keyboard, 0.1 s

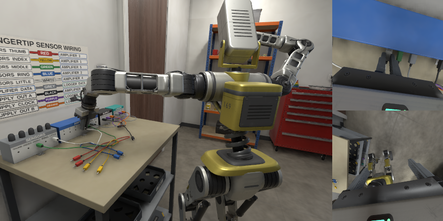R 420 36 987, 0 100 0, 98 0 19, 110. L -424 336 826, -32 94 13, 38 0 93, 12. Base. Camera 388, 1 27 96, 100 -4 0

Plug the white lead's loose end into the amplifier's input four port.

L> a2 w1 x12
